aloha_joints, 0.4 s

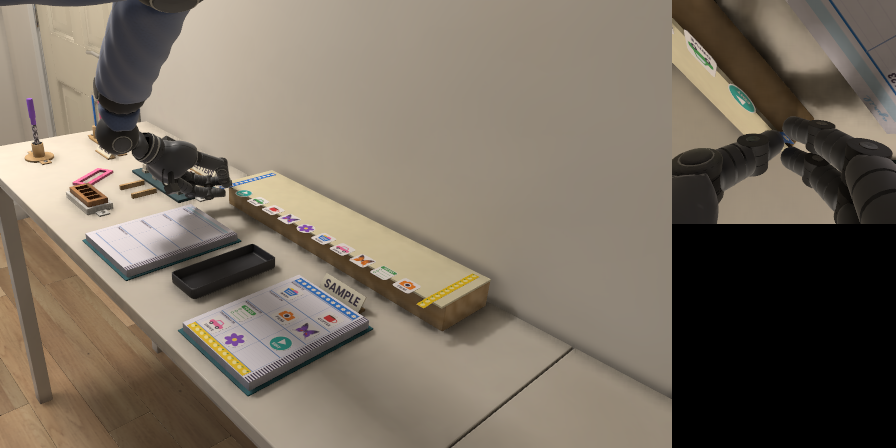R joints 93 13 -125 104 -40 -59 24, 859 82 11, 81 13 -57, -52 62 -59, 0, tips 0 -12 177, 15 8 178, -15 8 178. Torso joints 787. Camera 380 -1062 530, 51 74 -44, 84 -55 5
[1.620, 0.227, -2.173, 1.818, -0.698, -1.028, 0.420, 0.00, 0.000, -0.012, 0.177, 0.015, 0.008, 0.178, -0.015, 0.008, 0.178, 0.787]

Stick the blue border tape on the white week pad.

[1.615, 0.224, -2.169, 1.817, -0.705, -1.033, 0.424, 0.00, 0.000, -0.008, 0.176, 0.015, 0.005, 0.177, -0.015, 0.005, 0.177, 0.787]
